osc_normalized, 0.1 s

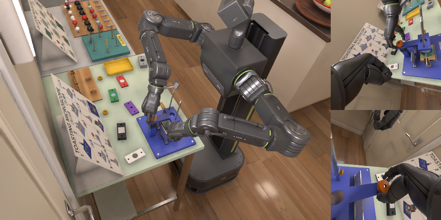R 491 111 145, -1 -2 -100, 68 73 -2, 39, tips 12 13 104, 20 65 105, 5 65 105, -8 34 51, -18 34 47. L 472 279 202, 0 0 -100, -67 74 0, 0, tips 12 -35 104, 20 -42 105, 5 -42 105, -8 -35 51, -18 -34 46. Base. Camera 803 759 1046, -32 -56 -76, -90 43 6

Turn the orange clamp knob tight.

[0.002, -0.005, -0.001, -0.005, -0.002, 0.297, 0.01, 0.000, 0.000, 0.000, 0.000, 0.000, 0.000, 0.000, 0.000, 0.000, 0.000, 0.000, 0.000, 0.000, 0.000, 0.000, 0.000, 0.000, 0.000, 0.000, 0.000, 0.000, 1.00, 0.000, 0.000, 0.000, 0.000, 0.000, 0.000, 0.000, 0.000, 0.000, 0.000, 0.000, 0.000, 0.000, 0.000, 0.000, 0.000, 0.000, 0.000]
